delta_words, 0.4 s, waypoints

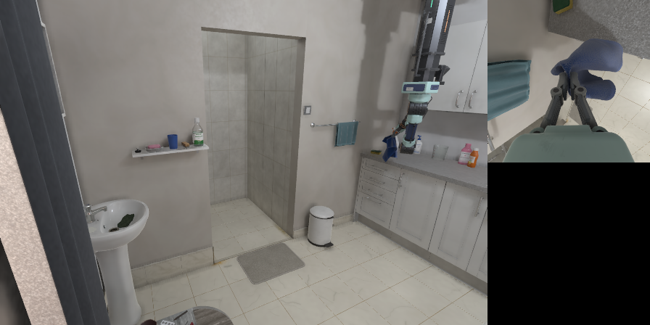R 1445 444 2263, -13 78 61, 58 56 -59, 4. Base. Camera 1630, 0 30 95, 100 0 0

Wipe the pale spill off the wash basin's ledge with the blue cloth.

R left 19 up 19 near 15 tipaway 2 cw 6 tipleft 3 close 4
